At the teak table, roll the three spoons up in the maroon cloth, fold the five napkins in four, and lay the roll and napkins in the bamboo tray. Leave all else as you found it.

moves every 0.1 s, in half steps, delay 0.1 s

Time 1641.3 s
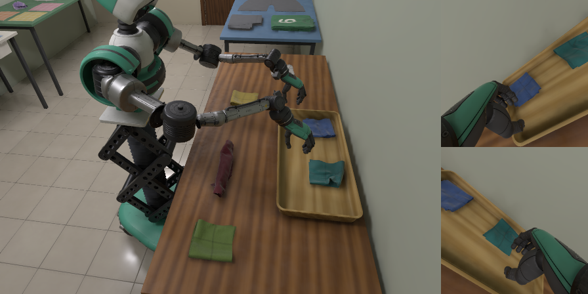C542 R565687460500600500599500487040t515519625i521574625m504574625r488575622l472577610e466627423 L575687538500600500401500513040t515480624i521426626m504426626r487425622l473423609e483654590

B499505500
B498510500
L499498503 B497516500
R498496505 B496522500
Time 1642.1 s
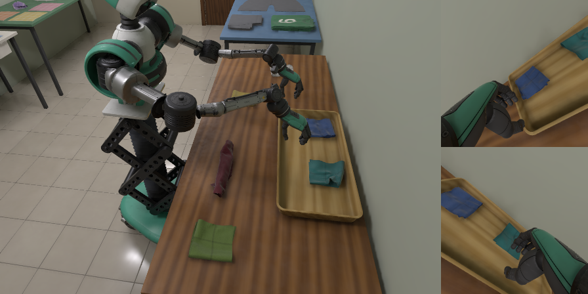C542 R565687474500600500599500487040t515519625i521574625m504574625r488575622l472577610e466627435 L575687552500600500401500513040t515480624i521426626m504426626r487425622l473423609e482654602

B492546500
B490551500
B490554500
B490557500
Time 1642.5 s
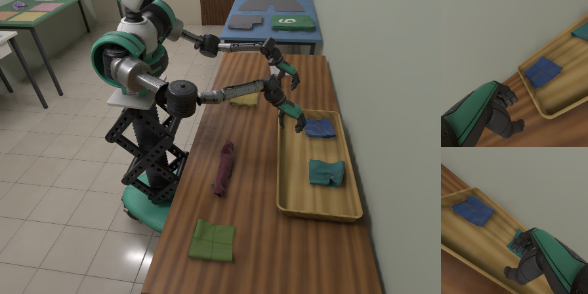C542 R564687493500600500599500487040t515519625i521574625m504574625r488575622l472577610e465627453 L574687571500600500401500513040t515480624i521426626m504426626r487425622l473423609e482654620

B490560500
B489562500
B488563500
B488564501
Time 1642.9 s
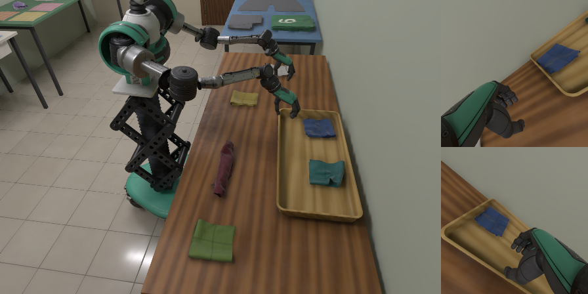C542 R563687517500600500599500487040t515519625i521574625m504574625r488575622l472577610e464627478 L573687595500600500401500513040t515480624i521426626m504426626r487425622l473423609e481654645

B488565501
B489565500
B489564500
B489564500
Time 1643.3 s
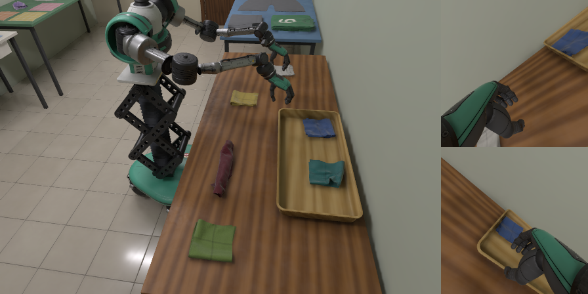C542 R562686544500600500599500487040t515519625i521574625m504574625r488575622l472577610e463627504 L572687622500600500401500513040t515480624i521426626m504426626r487425622l473423609e479654671

B489562500
B489560500
B490557500
B490554500
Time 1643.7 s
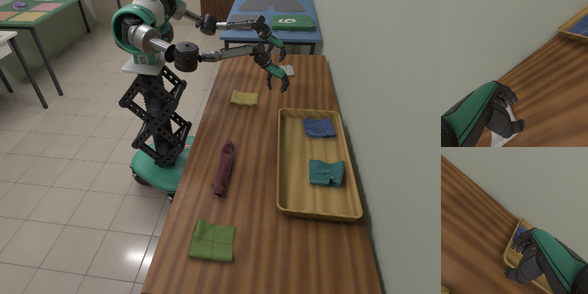C542 R561686569500600500599500487040t515519625i521574625m504574625r488575622l472577610e462627529 L571687647500600500401500513040t515481624i521426626m504426626r487425622l473423609e478654696

B491550500
B491546501
B493542500
B493537500
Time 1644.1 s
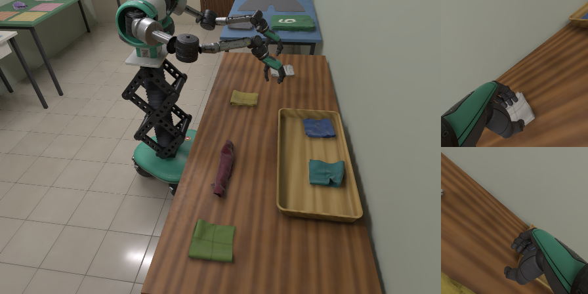C542 R560686590500600500599500488040t515519625i521574625m504574625r488575622l472577610e461627550 L570687668500600500401500513040t515481624i521426626m504426626r487425622l473423609e477654717

B494532500
B495527500
B497522500
B497516500
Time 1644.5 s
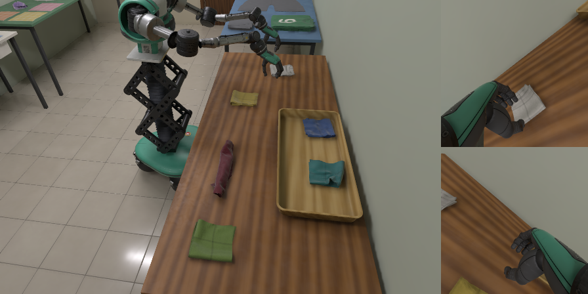C542 R559686602500600500599500487040t515519625i521574625m504574625r488575622l472577610e461627564 L569687680500600500401500513040t515481624i521426626m504426626r487425622l473423609e477654731

B498510500
hold
hold
hold
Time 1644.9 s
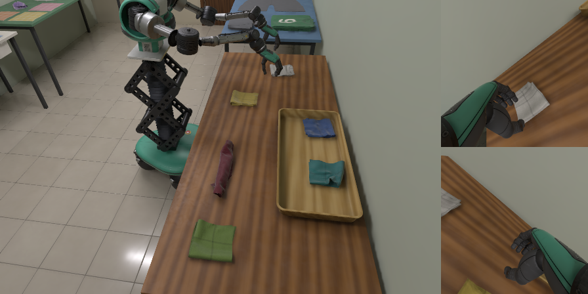C542 R559686606500600500599500487040t515519625i521574625m504574625r488575622l472577610e461627568 L569687684500600500401500513040t515481624i521426626m504426626r487425622l473423609e477654735

hold
hold
hold
R494502501t500499500i500501500m500501500r500501500l500501500 L500502500t500501500i500499500m500499500r500499500l500499500
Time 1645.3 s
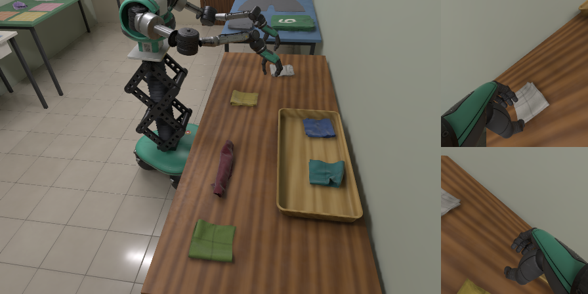C542 R559686605500600500599500487040t515519625i521574625m504574625r488575622l472577610e461627568 L569687683500600500401500513040t515481624i521426626m504426626r487425622l473423609e477654735

R486504498t500498500i500502500m500502500r500502500l500502500 L500504500t500502500i500498500m500498500r500498500l500498500
R475510500 L500510500
R462514502501500502500t500498500i500502500m500502500r500502500l500503500 L500514500498498501500t500502500i500498500m500498500l500498500
R452520503 L501520502t500502500r500499500
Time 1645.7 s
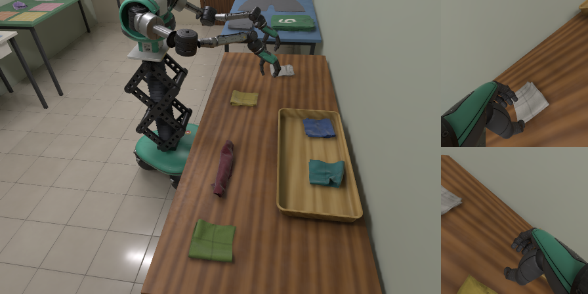C542 R556688605500600500599500487043t515518625i521576625m504576625r488577622l472578610e459627566 L569688683500600500401500513043t515482624i521424626m504424626r487423622l473421609e476654735

R443522503504502503500t500498500i500502500m500502500r500502500 L501524502499498503500t500502500i500498500m500498500r500498500l500498500
R436526502 L501528502499498503500t500502500
R429530503504502503500t500498500i500502500m500502500r500502500l500502500 L501530502497496504500t500502500i500498500m500498500r500498500l500498500
R425532503502500504500t500498500e462504466 L501534502
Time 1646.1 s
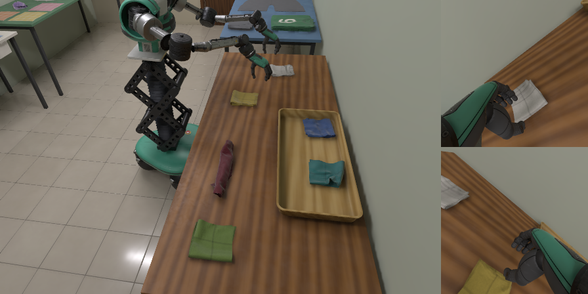C542 R544693606499600502599501486047t515516625i521578625m504578625r488579622l472580610e453629560 L570693684498600499401498511047t515484624i521422626m504422626r487421622l473420609e476656734

R420534503503500505500t500498500i500502500m500502500r500502500l500502500e460502467 L501534502499496503500t500502500i500498500m500498500r500498500l500498500
R422534502t500498500e459504469 L502536504499496503500
R422536502504502503500t500498500i500502500m500502500r500502500l500502499e458510472 L504536503496496502500t500502500i500498500m500498500r500498500l500498500
R423538504504502503500t500498500e460510476 L501538502496498502500
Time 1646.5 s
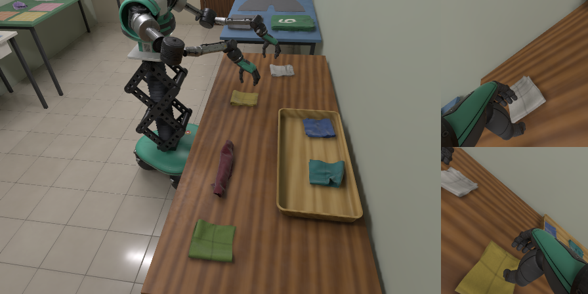C542 R529699606497600503599503486051t515514625i521580625m504580625r488581622l472582610e445630553 L570700684496600498400496508051t515486624i521420626m504420626r487420622l473418609e475657733

R425538503t500498500i500502500m500502500r500502500l500502500 L501538502499498503500t500502500i500498500m500498500r500498500l500498500
R431534502502500504500 L501534502499498503500
R437534501503500505500t500498500i500502500m500502500r500502500l500502500 L504534503t501502500i500498500m500498500r500498500l500498500
R447532503 L501532502498498501500t501502500
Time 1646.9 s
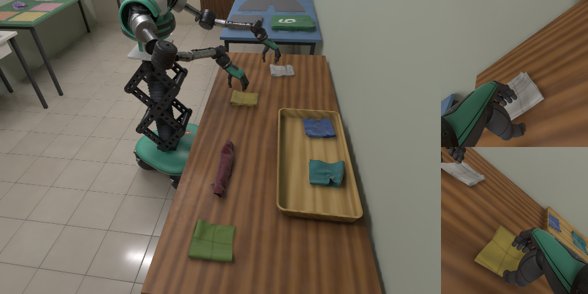C542 R514707607496600505599505485055t515512625i521582625m504582625r487582622l472585609e437633548 L570708684494600496400494507055t514488624i521418626m504418626r487418622l472415609e475658731

R456530503t500498500i500502500m500502500r500502500l500502500 L501528502498498501500t500502500i500498500m500498500r501498500
R469526501501500502500 L500524500t500502500l500499500
R480524501 L501522502500498500500
R489522501 L500520500r500499500
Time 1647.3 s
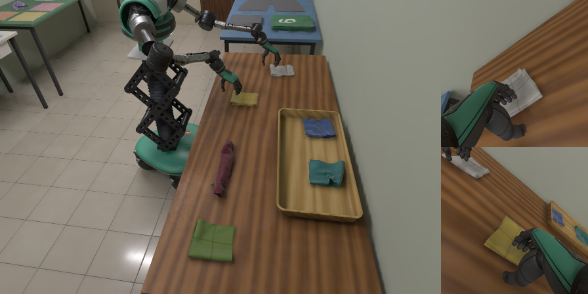C542 R506712607494600506599507485058t515510625i521583625m504584625r487584622l472587609e432634546 L571713684493600495400493506059t515490624i521416626m504416626r488416622l472414609e475659729

R496520502 L500518500
R500518500 L500516500
R500518500 L500516500
R500518500 L498516501
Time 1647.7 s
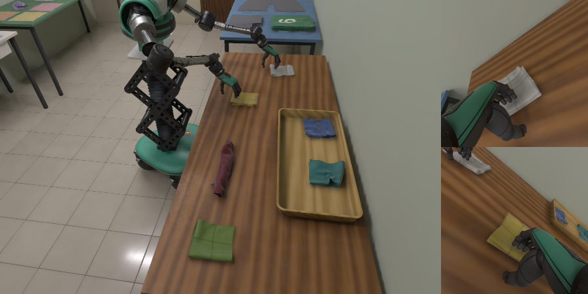C542 R505717607494600506599507485059t515510625i521584625m504584625r487584622l472587609e432636547 L571717685493600495400493505059t515490624i521416626m504416626r488415622l472413609e474660728

R500516500 L499514498
R500514500 L500512500
R500512500 L500510500
R500510500
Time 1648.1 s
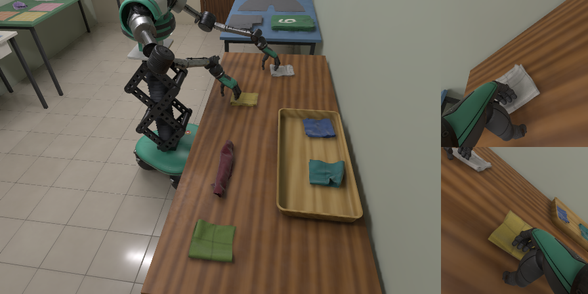C542 R505720607494600506599507485059t515510625i521584625m504584625r487584622l472587609e432638548 L571720684493600495400493505059t515490624i521416626m504416626r488415622l472413609e474660727

L500504500
Lm500499500
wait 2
R500502500
Re504494500
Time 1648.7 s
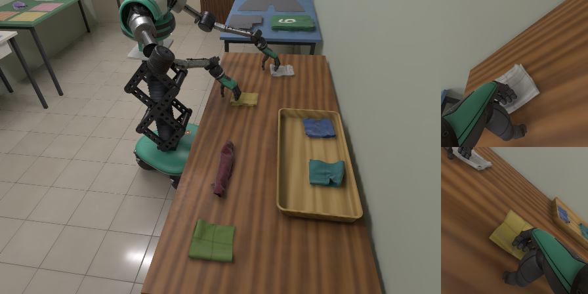C542 R505721607494600506599507485059t515510625i521584625m504584625r487584622l472587609e433638548 L571721684493600495400494505059t515490624i521416626m504416625r488415622l472413609e474660727

Rm501501500 L498504501m501498500
R500504500
R498504501 L498504501
L496504500
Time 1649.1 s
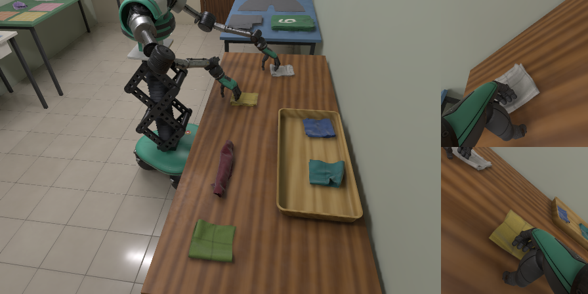C542 R505721607494600506599507485059t515510625i521584625m504584625r487584622l472587609e433637548 L571721685494600495400494505060t515490624i521416626m504416625r488415622l472413609e474660727

R496502502 L491504500m500499501
R494502501m500501501 L486504503
R492502502 L479504504i499500500
R490502503 L475504504499500503500
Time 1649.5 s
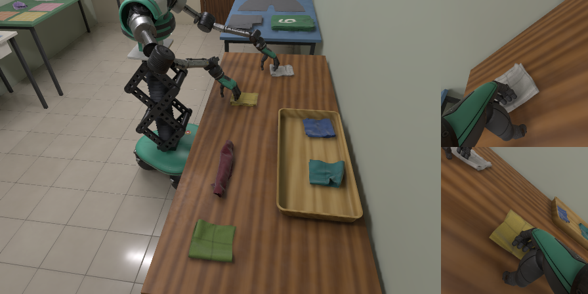C542 R505721607494600506599506485059t515510625i521584625m504586625r487584622l472587609e433637548 L569721685494600495400494505061t515490624i521416626m505414625r488415622l472413609e473661728

R489504501 L471504504m499502501
R487504500m500499501 L469504505
R485504501m499498500 L464504505i501500500
R483504502 L460504505m500502500
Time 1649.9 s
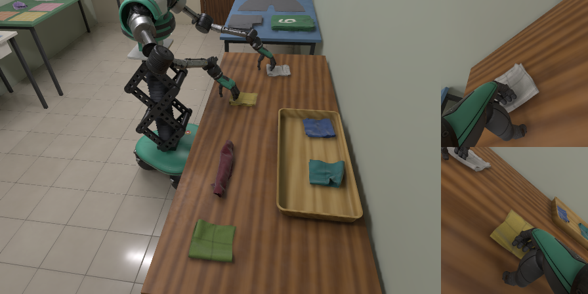C542 R503721608495600506599506485060t515510625i521584625m504586626r487584622l472587609e432637547 L563720685494600495400494505061t515490624i520416625m504414626r488415622l472413609e469664733

R483504502m499497500 L455504505m500503500
R482504500 L454504506e476510535
R482504500 L454504506
R480504501 L452504507m500502500
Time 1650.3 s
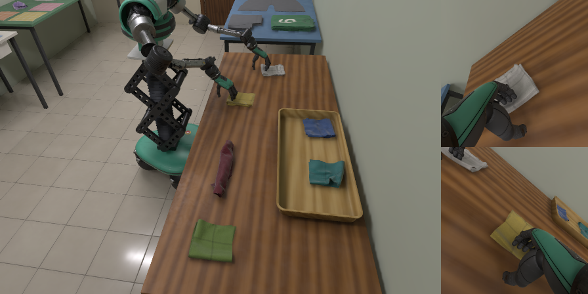C542 R500721608495600506599506485059t515510625i521584625m503585625r487584622l472587609e430637547 L555721686494600495400494505060t515490624i521416626m504416626r488415622l472413609e464667739

R479504504m501498501 L449504506
R479504502 L447504507m500501500
R479504502 L445502506
R479504502m500499500 L443502507
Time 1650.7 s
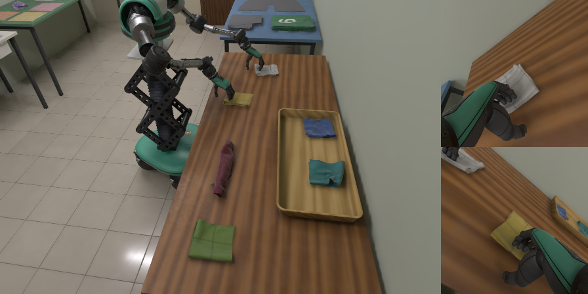C542 R496721608495600506599506485059t515510625i521584625m504584626r487584622l472587609e428637546 L545721688494600495400494505059t515490624i521416626m504416625r488415622l472413609e458670746

R477504503 L443502507
R477504503 L443502507
R479504502 L443502507
R479504502 L443502507
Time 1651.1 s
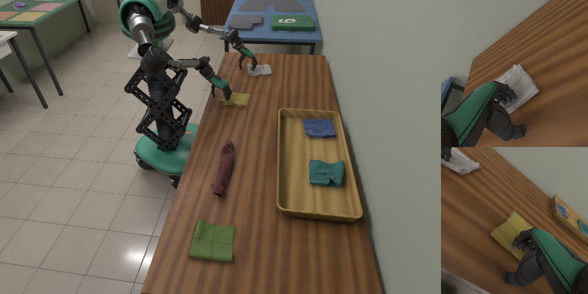C542 R492721609495600506599506485059t515510625i521584625m504584625r487584622l472587609e426637545 L534721689494600495400494505059t515490624i521416626m504416625r488415622l472413609e451671752

R477504503 L445502506m500499500
R477504503 L446502508
R479504502m500500501 L446502508e473494530
R479504499 L445502506e475492529
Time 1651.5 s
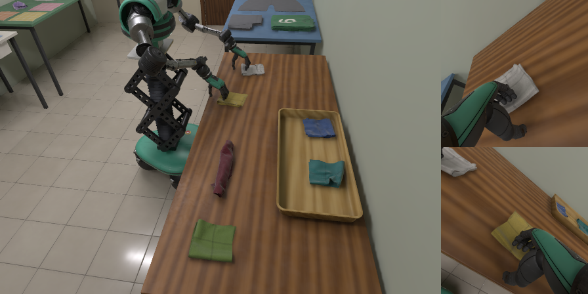C542 R488721609495600506599506485059t515510625i521584625m504584625r487584622l472587609e424637544 L523721690494600495400494505060t515490624i521416626m504415625r488415622l472413609e445671758

R480504501 L447502507m500501500
R479504502 L449502506
R479504502m500499500 L453502504
R480504501 L455502505m500501501
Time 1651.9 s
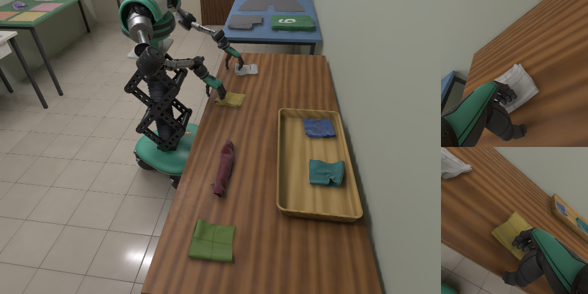C542 R485721610495600506599506485059t515510625i521584625m504585626r487584622l472587609e423637544 L513721692494600495400494505060t515490624i521416626m504415625r488415622l472413609e439670763

R483504502 L458502506
R483504502 L458502506m500502501
R485504501 L462502504
R485504501 L464502505
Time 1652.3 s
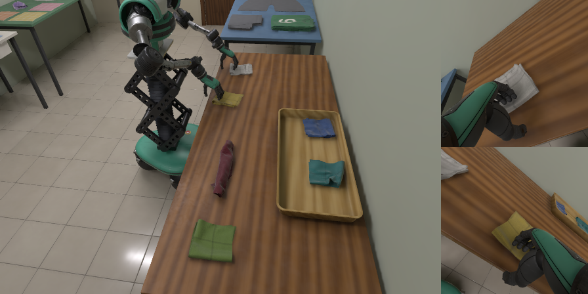C542 R482721610495600506599506485059t515510625i521584625m504585625r487584622l472587609e421637543 L504721693494600495400494505060t515490624i521416626m504415626r488415622l472413609e434669767

R487504500 L469502505
R487504500m499499500 L472504503
R489504501 L479502502
R491504500 L483502502
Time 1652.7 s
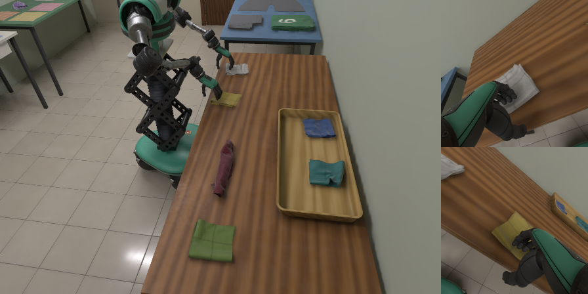C542 R479721610495600506599506485059t515510625i521584625m504584625r487584622l472587609e420637543 L499721693494600495400494505060t515490624i521416626m504416626r488415622l472413609e431667769

L488504502
L491504500
Lm500500499
Rm501499500
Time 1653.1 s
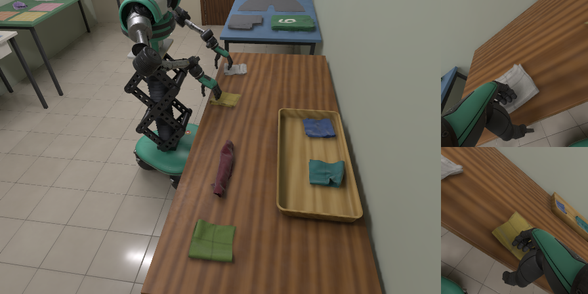C542 R479721610495600506599506485059t515510625i521584625m503584625r487584622l472587609e419637543 L497721694494600495400494505060t515490624i521416626m504416626r488415622l472413609e429667770

hold
hold
R497498499502500499500m500500501 L498502501m500500501
R498494501500500496500
R498490501498502492500 L496502502i499500500
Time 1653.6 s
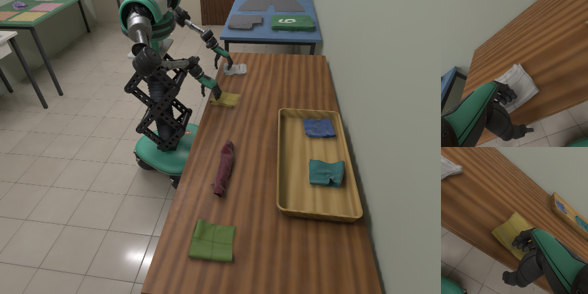C542 R478721610495600506599506485059t515510625i521584625m504584625r487584622l472587609e419637543 L496721694493600495400494505060t515490624i521416625m504415625r488415622l472413609e429667771

R499490503498502488500 L496502502
R499494503497502486500e497502499 L495502503
R500498504495502482500t500499500i500501501m500501500r500501500 L492502502
R501502506492504477500 L492502502
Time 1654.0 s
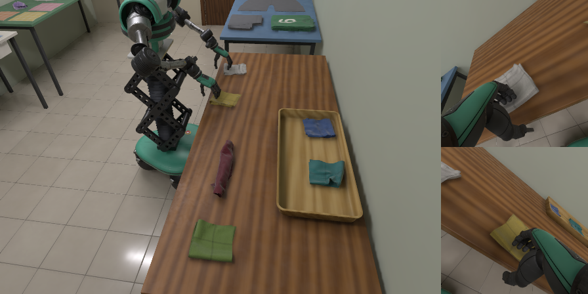C542 R479719610504600504599497484059t515510625i521584625m504584626r487585622l472587609e418637542 L496721694493600495400494505060t515490624i520416625m504415625r488415622l472413609e429666771

R500506509491508473500i500501500 L493502504i501500500m500501501
R501508511491508473500 L491502505
R503508510490508476500l501501500 L489502506
R502508508493506481500 L488504504m500502500
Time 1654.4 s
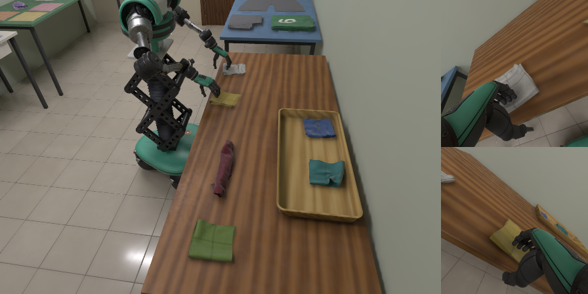C542 R480720612521598497596478480060t515509625i522585625m504585626r487585622l472587609e419642545 L494721694493600495400494505060t515490624i521416625m504415626r488415622l472413609e428666772

R503508505494504488500 L488504504
R503508505 L488504504
R504508503 L488502506
R503508501501500502500e510498502 L488502506
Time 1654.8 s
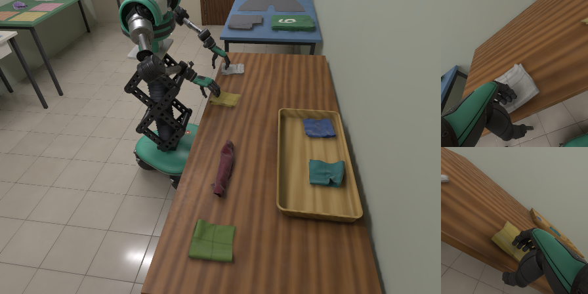C542 R480722613529596493593471479061t515509625i522585625m504585626r487585622l473588609e421647547 L492721695493600495400494505060t515490624i521416625m504416625r488415622l472413609e427665773

R503508501502500504500 L488502506
R501510502 L487502505
R501508502500500504500 L487502505
R500506500 L487502505m499500500
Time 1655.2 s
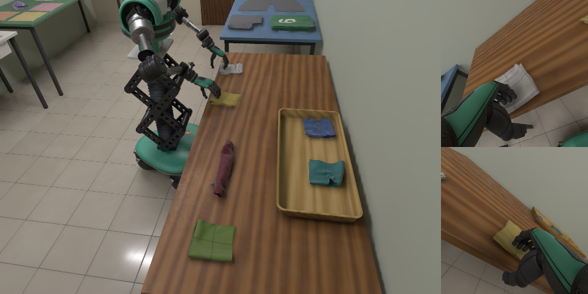C542 R481724613527596494594472478061t515509625i522585625m504585626r487585622l473588609e422647548 L490721696493600495400494505060t515490624i521416625m504416625r488415622l472413609e426663775

R502504499 L489502506
R498504501501500502500 L489502506e500490509
R496502500 L489502506e500490509
R489502497 L489502506e499490507
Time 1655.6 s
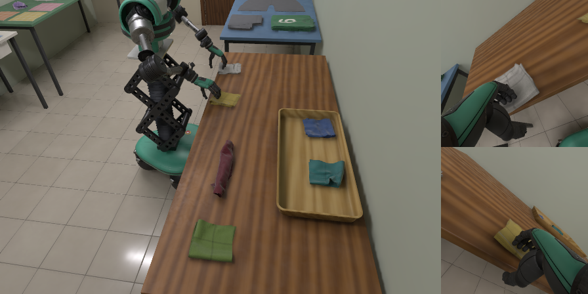C542 R481724613526596494594474478061t515509625i522585625m504586625r487585622l473588609e422647548 L487721697493600495400494505060t515490624i521416625m504416625r488415622l472413609e425662776

R482502496 L489502506
R478502496 L488502504
R475502495 L488502504
R475502495m500498499 L490502503m500501501
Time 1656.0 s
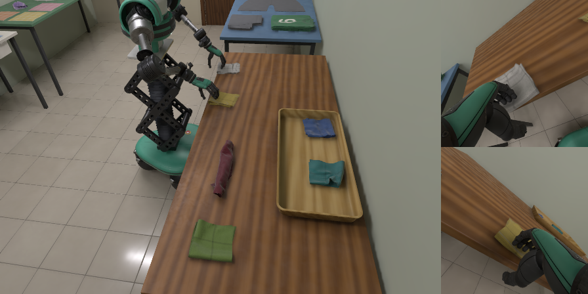C542 R477724612526596494594474478062t515509625i522585625m504587626r487585622l473588609e421647547 L485721698493600495400494505060t515490624i521416625m503416625r488415622l472413609e424660778

R472502494 L493502504
R472502494m500497500 L493502504m501501501
R475502495 L493502504
R478502496i499500500 L493502504
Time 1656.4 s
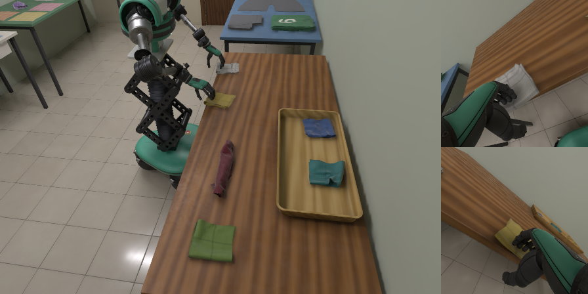C542 R472724611526596494594474478062t515509625i522585625m504586625r487585622l473588609e418646546 L484721699493600495400494505060t515490624i521416625m504415626r488415622l472413609e423659778

R480502497
R485502497 L496504502
R490502498m499497500
Rm499496500 Lm499501500
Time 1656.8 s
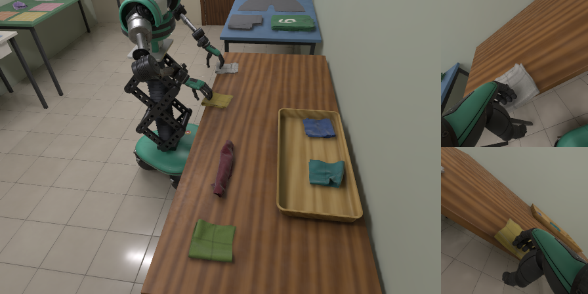C542 R469724611526596494594474478062t515509625i521585625m504586625r487585622l473588609e416646545 L483721699493600495400494505060t515490624i521416625m505415626r488415622l472413609e423658779

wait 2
Rm500497500
R497502499 L498502501
R496502500m501497500
L496502500
R496502500 L496502500
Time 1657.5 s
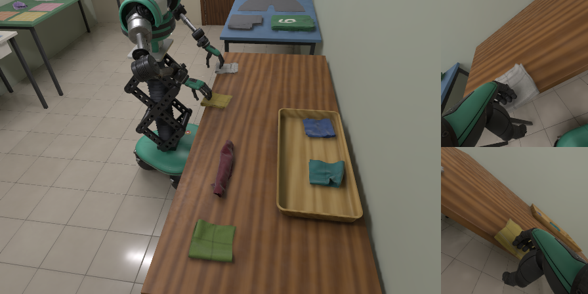C542 R468724611526596494594474478061t515509625i521585625m504585625r487585622l473588609e415645545 L483721699493600495400494505060t515490624i521416625m504416625r488415622l472413609e423658779

R496502500499502498500t501502500i500498500m500498500r500496500l500495500 L496504500502500495500t500497500i500501500m500501500r500505500l500505500
R498502501499502494500t501507500i500496500r500494500l500494500 L498506501501500484500t500492500i499504500m500502500r500506500l500506500
R501502502498504492500t500501500i500499500m500499500r500497500l500497500 L498508501500500475500t500499500i499500500m500501500r500503500l500503500
R503500501497506490500t500507500i500496500m500497500r500496500l499497500 L498508501500500470500t500494500i500504500m500503500r500504500l500503500
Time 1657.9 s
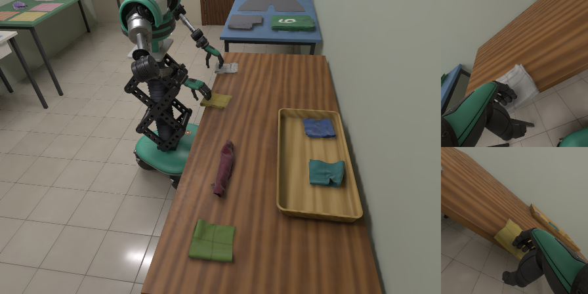C542 R468724611528596493593472478058t515511625i521584625m504585625r487582622l473583610e415646545 L482721699498600495400498505056t515488624i521417625m504417625r488419622l472418609e421658779

R504500498496506488500t500499500i500498500m500498500r500501500l500501500 L499506498500500470500t500501500i500502500m500502500r500499500l500499500
R504500498498504488500t500503500m500499500r500498500l500498500 L501506497500500470500t500496500m500501500r500503500l500502500
R504500498499504489500t500508499i500495500m500497500r500497500l500497500 L499506498500500470500t500491499i500505500m500502500r500503500l500503500
R504500498496506488500t500500499i500499500m500499500r500499500l500499500 L500508500502500470500t500499500i500501500m500501500r500502500l500502500
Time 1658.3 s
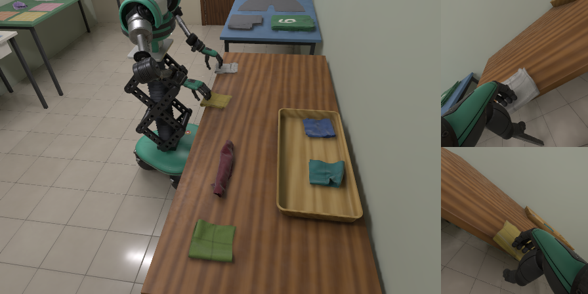C542 R469724610534593490590464475053t515514625i521581625m504583625r487580622l473582610e416649547 L483723699518598496402518505051t515485624i521420626m504419625r488421622l472419609e416659779

R504500498496506488500t500505499i500496500m500497500r500496500l500496500e512514510 L500508500502500470500t500495500i500504500m500503500r500504500l500504500
R504500500496504488500t500496500i501500500m500497500r500501500l500501500 L500508500500500470500t500504500i500501500m500503500r500499500l500499500
R505500497496504488500t500501501i500497500m500495500r500497500l500498500 L500506500500502473500t500499500i500504500m500505500r500502500l500502500
R505500497495502487500t500499501i501500500m500498500l500498500 L504502498500500475500t500499500i500501500m500501500r500503500l500503500
